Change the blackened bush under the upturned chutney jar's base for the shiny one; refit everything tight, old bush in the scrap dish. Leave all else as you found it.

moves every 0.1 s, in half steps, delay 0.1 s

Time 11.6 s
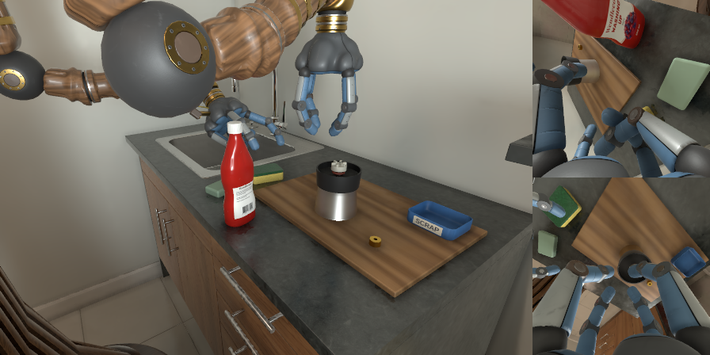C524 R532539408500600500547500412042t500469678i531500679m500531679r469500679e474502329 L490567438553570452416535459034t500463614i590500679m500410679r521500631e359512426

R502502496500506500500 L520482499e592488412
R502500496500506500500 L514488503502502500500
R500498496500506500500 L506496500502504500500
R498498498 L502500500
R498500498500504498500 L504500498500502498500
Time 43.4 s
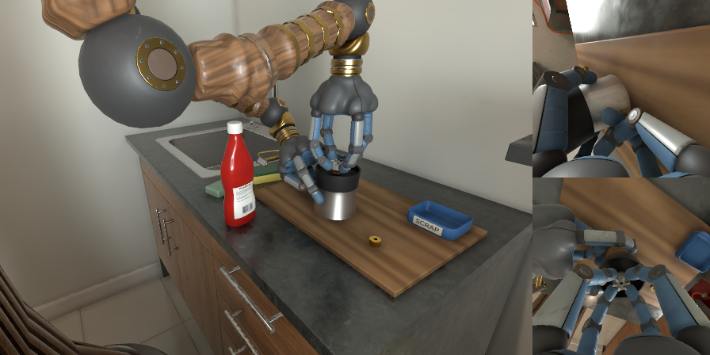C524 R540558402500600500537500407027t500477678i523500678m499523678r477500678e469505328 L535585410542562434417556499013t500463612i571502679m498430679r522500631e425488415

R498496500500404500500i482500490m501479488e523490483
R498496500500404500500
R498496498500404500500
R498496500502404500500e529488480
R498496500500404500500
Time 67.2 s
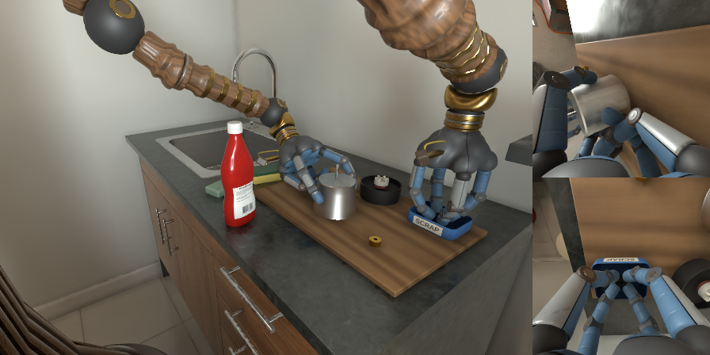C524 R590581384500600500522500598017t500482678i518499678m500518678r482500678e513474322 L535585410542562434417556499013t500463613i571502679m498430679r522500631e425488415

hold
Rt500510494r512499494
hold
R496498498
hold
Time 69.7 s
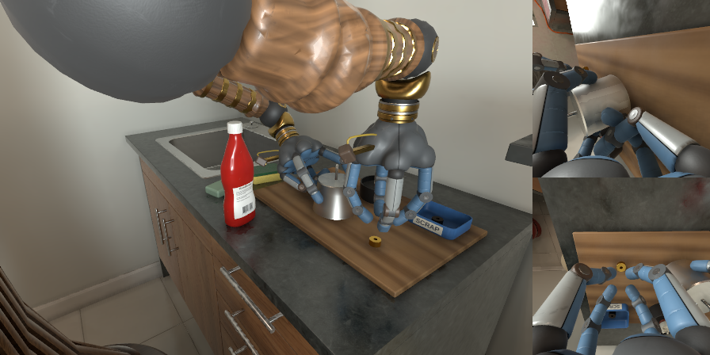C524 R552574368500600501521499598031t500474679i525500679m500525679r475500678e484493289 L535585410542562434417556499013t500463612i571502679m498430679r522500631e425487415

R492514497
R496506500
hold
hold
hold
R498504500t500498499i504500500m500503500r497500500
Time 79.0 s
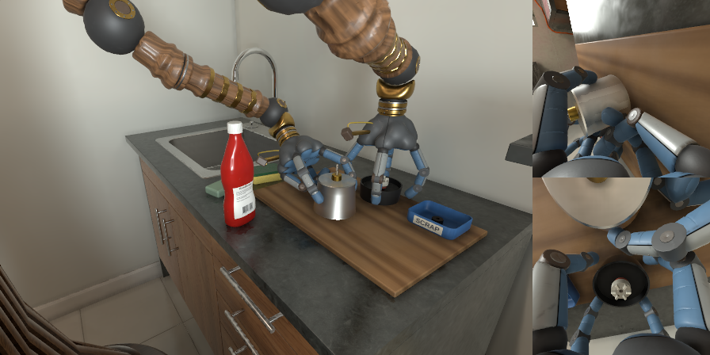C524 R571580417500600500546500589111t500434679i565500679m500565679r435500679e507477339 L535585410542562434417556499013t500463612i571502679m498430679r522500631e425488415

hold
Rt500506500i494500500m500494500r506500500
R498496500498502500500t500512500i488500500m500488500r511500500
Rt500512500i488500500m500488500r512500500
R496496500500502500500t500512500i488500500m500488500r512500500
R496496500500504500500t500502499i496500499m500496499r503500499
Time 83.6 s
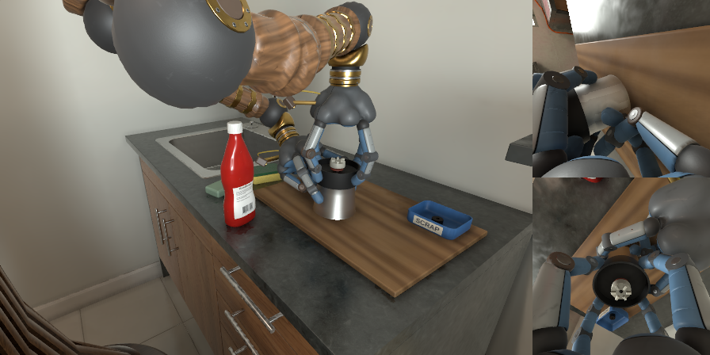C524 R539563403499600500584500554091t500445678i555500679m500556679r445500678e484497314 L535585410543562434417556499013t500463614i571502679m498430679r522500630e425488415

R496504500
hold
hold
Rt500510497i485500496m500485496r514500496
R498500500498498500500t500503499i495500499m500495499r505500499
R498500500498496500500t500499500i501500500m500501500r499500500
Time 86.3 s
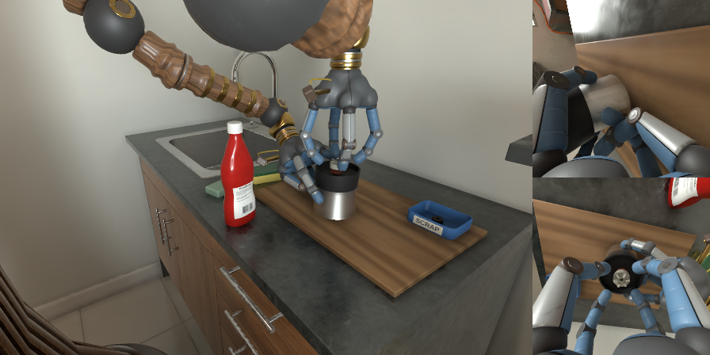C524 R540555403501600500483500599053t500464679i537500679m500537679r462500679e502484305 L535585410542562434417556499013t500463614i571502679m498430679r522500630e425488415

R498498498500404502500t500504500i495500500m500495500r505500500
R496498500500404500500t500501500i497500499m500497499r501500500
R496496502500406500500t500506498i491500496m500491496r506500497
R498496502500406500500t500501500i497500499m500497499r502500499
R498498500500404500500t500505498i491500497m500492497r509500497e542448501
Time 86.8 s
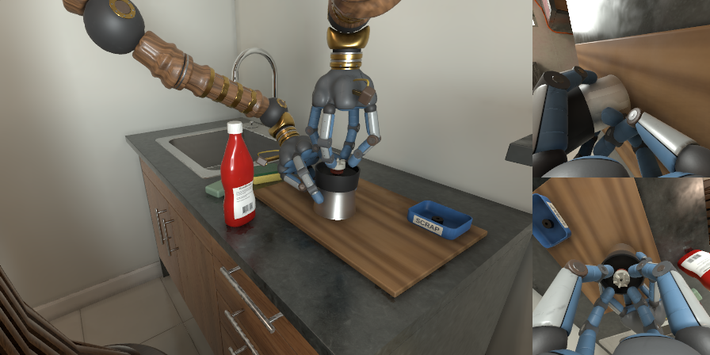C524 R539555403500600500416500554040t500469678i529500677m500529677r469500678e511474303 L535585410542562434417556499013t500463613i571502679m498430679r522500631e425488415

R498498500500404502500t500499501i504500502m500504502r498500502
R498496500500406502500t500499501r498500502
R496498500502406500500
R496502500502406500500
R498504500500408500500
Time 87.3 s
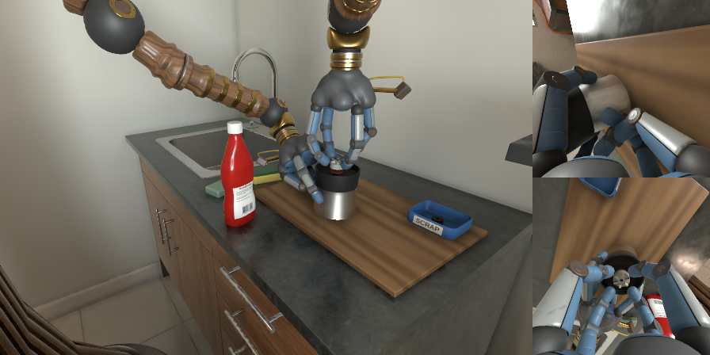C524 R539555403500600500406500465043t500469679i531500679m500531678r469500679e521460303 L535585410542562434417556499013t500463612i571502679m498430679r522500631e425488415

R498506500500422500500
R498506500500438500500
R498504500500456500500
R496500500500474500500
hold
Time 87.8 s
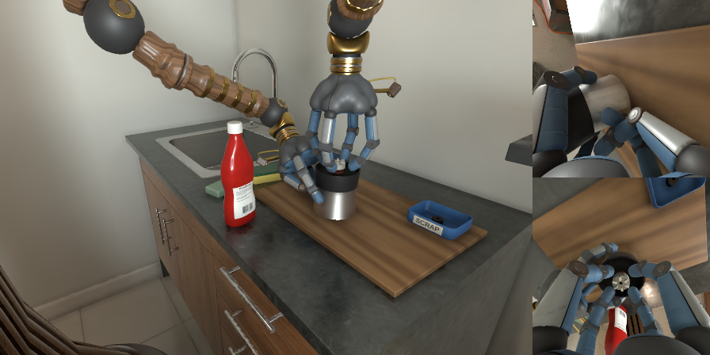C524 R540557403500600500445500417043t500469679i532500679m500532679r469500679e526452305 L535585410542562434417556499013t500463614i571502679m498430679r522500630e425488415

R498498500500498500500
hold
hold
R496498502500502500500t500503500i497500500m500498500r503500500
Rt500508500i492500500m500492500r509500500
R496498500500504500500t500512500i488500500m500488500r512500500
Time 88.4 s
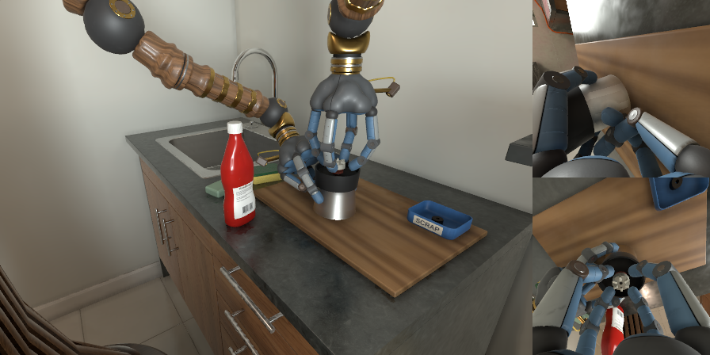C524 R540557403500600500445500416041t500470679i531500679m500531679r470500679e526452305 L535585410542562434417556499013t500463613i571502679m498430679r522500630e425488415

R496500500t500512500i488500500m500488500r512500500
R496500500500502500500t500501499i498500499m500498499r503500498
R496502500500510500500t500504495i492500494m500492494r510500493
R498504500500544500500t500510491i483500488m500484488r518500487e492516501
R498500500500580500500t500512493i482501489m499483490r519500489
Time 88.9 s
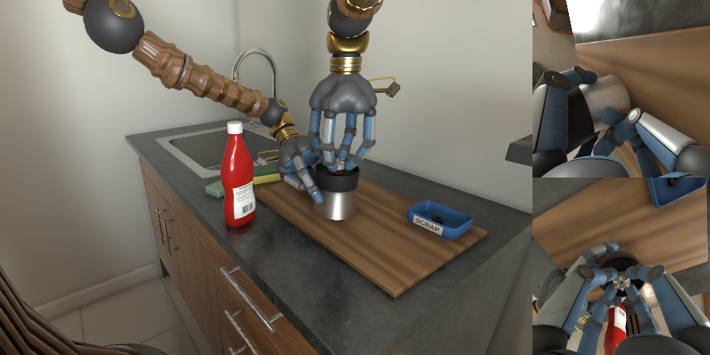C524 R539557403500600500437500422027t500477678i524499679m501524678r477500679e525454305 L535585410542562434417556499013t500463613i571502679m498430679r522500631e425488415

R498498500500594500500t500509495i485501492m498487493r515499492
R496498500500596500500t500510495i484501491m498485492r517499491
R496498500498598498500t500512494i481501490m498482490r519499489
R496498500498598498500t500513493i480501489m498481490r521500488
R496498500500596500500
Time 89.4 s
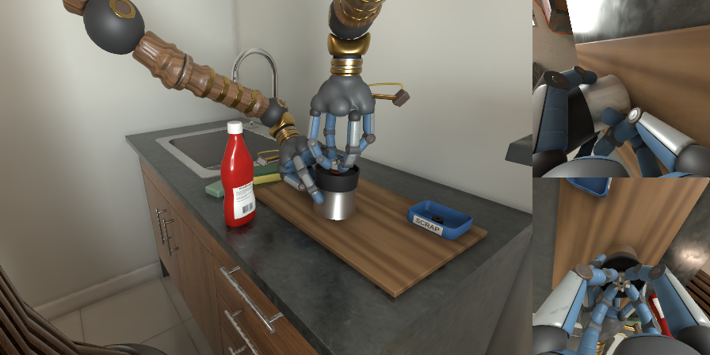C524 R539557403500600500400500492026t500478677i523499678m501523677r477500678e518464303 L535585410542562434417556499013t500463612i571502679m498430679r522500631e425488415

R498498500500596500500
R496498500500596500500e467540510
R496498502498596498500
R496498502498596498500
R496498502500596500500
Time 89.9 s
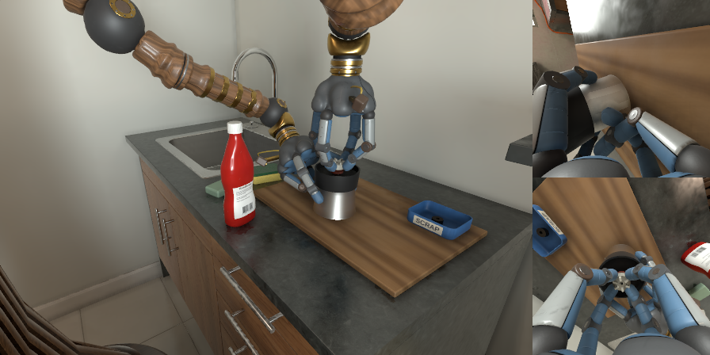C524 R539557403500600500442500581026t500478677i523500678m501523677r477500678e506480304 L535585410542562434417556499013t500463614i571502679m498430679r522500630e425487415

R496498502500598500500
R496498502500598498500e461538522
R496498502500596498500
R496498502500596500500
R498498502498596500500
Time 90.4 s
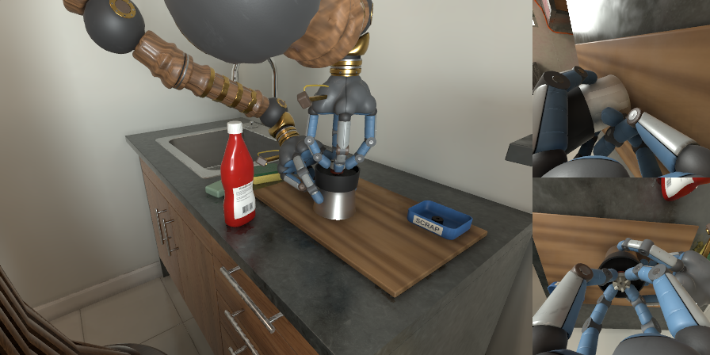C524 R539557403500600501523500597026t500478677i523500678m501523677r477500678e495489308 L535585410542562434417556499013t500463613i571502679m498430679r522500631e425487415

R498498502498596498500e464528530
R498498502500596498500
R498498502500596498500
R496498500498596500500e470518528
R498498502498596500500i480500489m497482490r520500489
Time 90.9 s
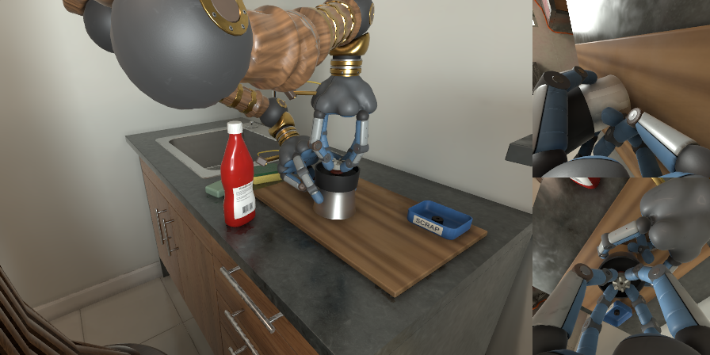C524 R539558403500600500592500539026t500478677i523500677m501523677r477500678e483498315 L535585410542562434417556499013t500463612i571502679m498430679r522500631e425488415

R498498502500598498500
R496498500500598498500e477512523
R496498500498596498500
R498498500498596498500
R498498500500596498500
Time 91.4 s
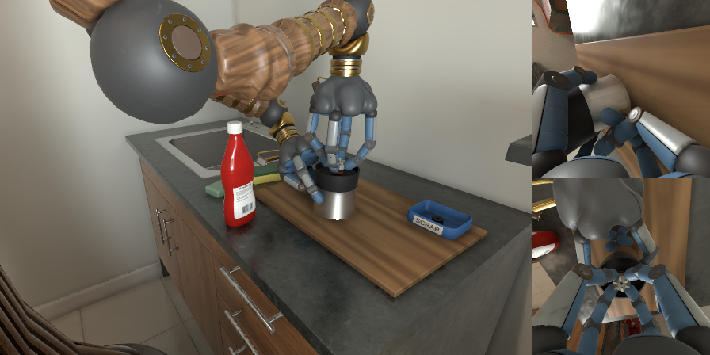C524 R539558403500600500586500449026t500478677i523500677m500523677r477500678e475502322 L535585410542562434417556499013t500463614i571502679m498430679r522500630e425488415

R498498500500596500500e489504517
R496498500500596500500
R498498500498594498500
R496498500498572498500
R496498500500546500500e502498504
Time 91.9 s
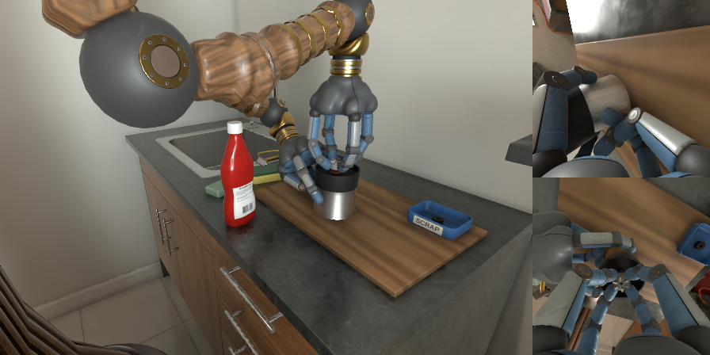C524 R539558403500600500504500400026t500478677i523500677m500523677r477499678e468505328 L535585410542562434417556499013t500463613i571502679m498430679r522500630e425488415

R496498500500524500500
hold
Rt500511494i483499490m497484491r518501490
Rt500513494i480499489m497482490r520502489
Rt500510495i485499492m498486493r516501492
R496496500500498500500t500503499i495500498m499495498r505500498
R496494500500496500500t500499500i501500500m500501500r499500500
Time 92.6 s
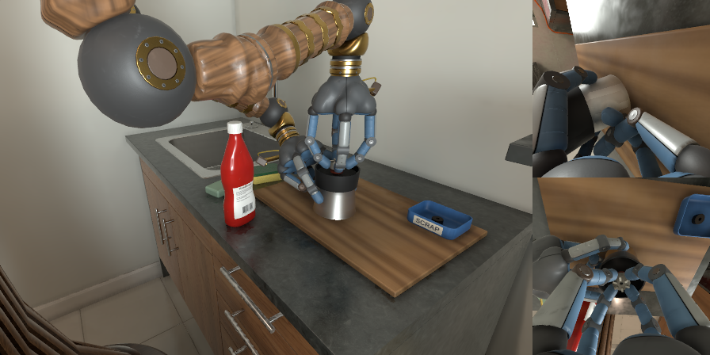C524 R539558403500600500488500401026t500478678i523499677m500523677r477500678e468505328 L535585410542562434417556499013t500463613i571502679m498430679r522500630e425487415

R496496500500496500500t500499500i501500500m500501500r499500500
R496496502500490500500t500499499i501500499m500502499r498500499
R496496502500456500500t500498499i502500499m500502499r498500499
R498498500500422500500t500496499i503500499m500504499r496500499
R498498500500408500500i503500500m500504500r497500500e525492484
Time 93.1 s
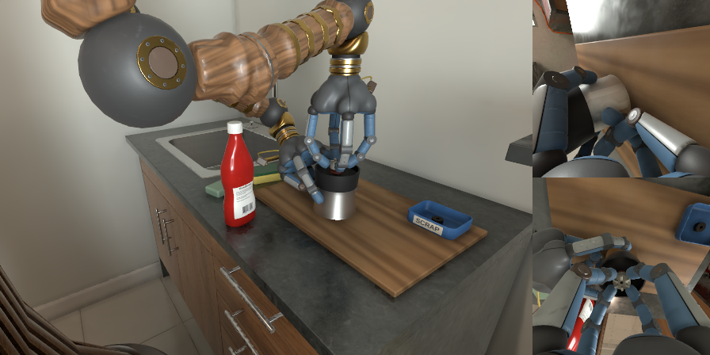C524 R539557403500600500505500400031t500475677i527500678m500526677r475499678e469505327 L535585410542562434417556499013t500463612i571502679m498430679r522500631e425487415

R498498500500404500500m500503501r496500501
R500498498500404500500t500498501i502500501m500502501r497501501
R498498500500404500500t500497501i502500501m500502501r497501501e527488482
R498498500500404500500t500497502m500502501
R498498500500404502500t500498501i502500501
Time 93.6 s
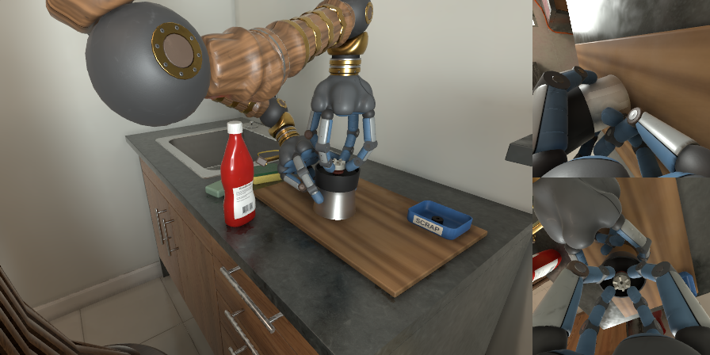C524 R539557403500600500583499444040t500470678i530499678m500530678r470500678e474503323 L535585410542562434417556499013t500463612i571502679m498430679r522500631e425488415

R496498502500406502500e537482478
R498496500502406500500
R498498498502404500500
R498498500500404502500e544472477
R498498500500404500500
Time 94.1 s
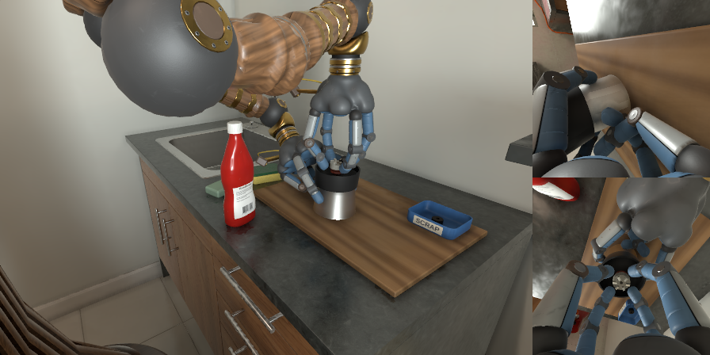C524 R539557403500600500591500541043t500469679i531499679m500531678r469500678e484497314 L535585410542562434417556499013t500463614i571502679m498430679r522500630e425488415

R498498502500404500500e550468477
R496498502500406502500
R498496500500406502500
R498496498500406500500e551458479
R498498500500404500500
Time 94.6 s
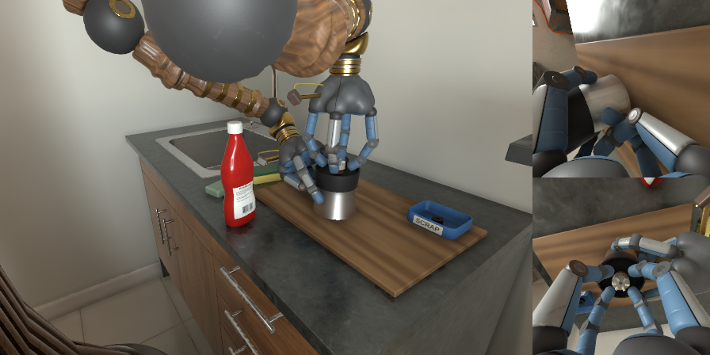C524 R539557403500600500531500595043t500469679i531499679m500531678r469500678e494491309 L535585410542562434417556499013t500463613i571502679m498430679r522500631e425488415

R498498500500404502500
R498498502500406502500
R498496502502406500500
R496496500502404500500e547452491
R498496500500404502500
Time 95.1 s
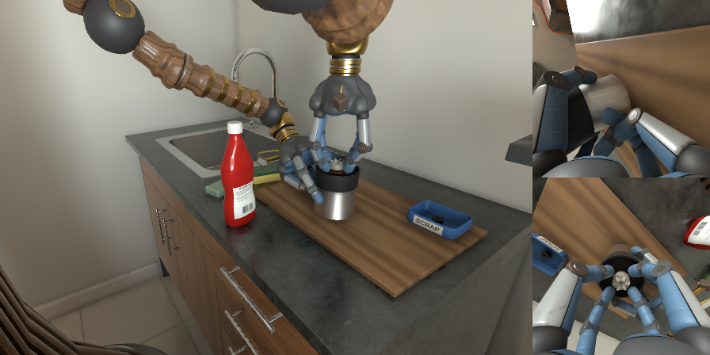C524 R539557403500600500443500582043t500469679i531499679m500531678r469500678e506479304 L535585410542562434417556499013t500463612i571502679m498430679r522500631e425487415

R498498500500404502500
R498498500500404500500
R498496500500406500500
R498496500500406502500
R498498500502404502500
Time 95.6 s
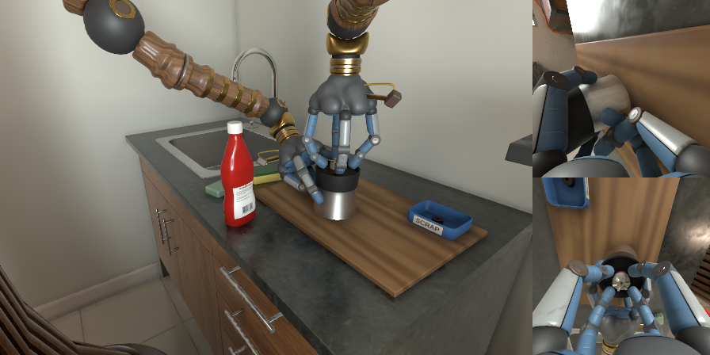C524 R539557403500600499400500503043t500469679i531499679m500531678r469500678e517466303 L535585410542562434417556499013t500463614i571502679m498430679r522500630e425488415

R498498500502404500500e531452510
R498498500500410500500
R498496500500430500500
R496498502500454500500
R496498500500478500500
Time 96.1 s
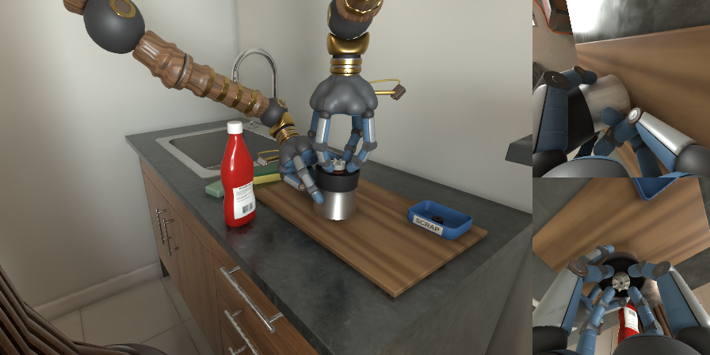C524 R539557403500600500432500427043t500468679i531499679m500531678r469500678e525454305 L535585410542562434417556499013t500463613i571502679m498430679r522500630e425487415

hold
hold
hold
Rt500502500i497501500m500498500r502500500
R498498502500502500500t500508500i491501500m500492500r507500500
R498500502500504500500t500512500i488500500m500489500r511500500
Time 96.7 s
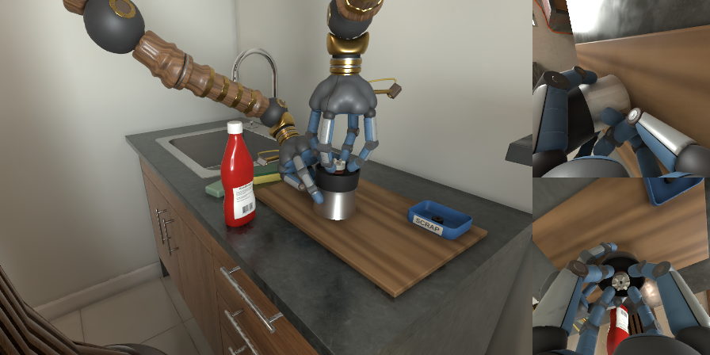C524 R539557403500600500439500421042t500469679i530500679m500531679r470500678e526453305 L535585410542562434417556499013t500463613i571502679m498430679r522500630e425487415

R496500500500510500500t500512500i488500500m500488500r511500500
R496500500500542500500t500501499i496500498m500498499r502500499
R496500500500578500500t500505495i488500492m500490493r510500493
R496502500500594500500t500511492i480500487m499482488r518499488
R496500500500596498500t500515491i477501486m499479487r522499487
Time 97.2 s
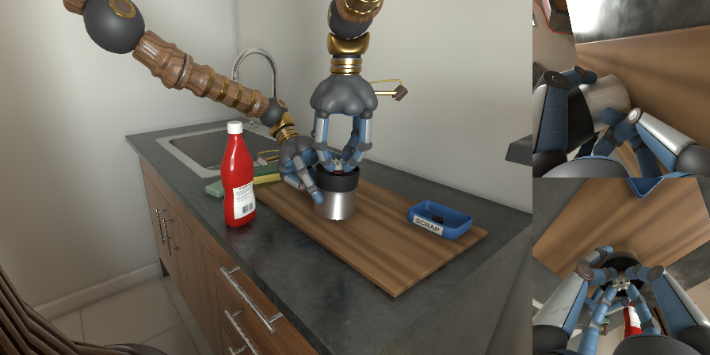C524 R539557403499600500417500444028t500476679i524499679m501524679r475501679e523457304 L535585410542562434417556499013t500463612i571502679m498430679r522500631e425487415

R498498500500596498500m499481489e472542500
R496496500500596500500r520499489
R496496500500596500500t500513493
R498496500498596500500
R498496500498596500500
